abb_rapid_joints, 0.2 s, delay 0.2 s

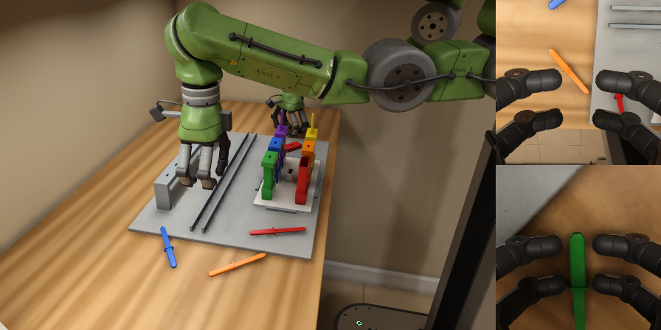R joints 18 4 9 89 132 129 157, 448 -321 2, -2 -2 -100, 75 -66 0, 21, tips 18 -19 130, 18 18 130, -18 19 130, -18 -18 130. L joints 13 -11 84 34 128 138 -156, 513 298 179, 0 0 -100, -1 -100 0, 24, tips 18 20 131, 18 -20 130, -18 -20 130, -18 20 131. Torso joints 825. Base. Camera 297 865 549, 21 -85 -49, -97 -24 0
T_ROB_R: MoveAbsJ [17.6,3.9,8.6,89.4,132.3,128.6,157.4], vmax, fine, tool0;
T_ROB_R: g_MoveTo 21.1;
T_ROB_R: Set_thumb [18.4,-18.8,130.2];
T_ROB_R: Set_index [18.4,18.3,130.5];
T_ROB_R: Set_middle [-18.4,18.8,130.2];
T_ROB_R: Set_ring [-18.4,-18.5,130.4];
T_ROB_L: MoveAbsJ [13.1,-10.5,84.2,34.2,127.5,137.9,-156.0], vmax, fine, tool0;
T_ROB_L: g_MoveTo 23.8;
T_ROB_L: Set_thumb [18.3,19.9,130.6];
T_ROB_L: Set_index [18.4,-19.9,130.1];
T_ROB_L: Set_middle [-18.4,-20.2,130.5];
T_ROB_L: Set_ring [-18.4,20.0,130.9];
Set_torso [824.7];
Set_base [0.0,0.0,0.0];

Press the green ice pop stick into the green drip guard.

T_ROB_R: MoveAbsJ [17.7,3.8,8.2,89.3,133.0,127.5,158.0], vmax, fine, tool0;
T_ROB_R: Set_thumb [18.4,-18.7,130.3];
T_ROB_R: Set_index [18.4,17.8,130.2];
T_ROB_R: Set_middle [-18.4,19.1,130.2];
T_ROB_R: Set_ring [-18.4,-18.9,130.0];
T_ROB_L: g_MoveTo 24.0;
T_ROB_L: Set_thumb [18.3,19.5,130.7];
T_ROB_L: Set_index [18.4,-20.6,129.7];
T_ROB_L: Set_middle [-18.4,-21.0,130.4];
T_ROB_L: Set_ring [-18.4,20.6,130.3];
Set_base [0.0,-0.1,0.0];
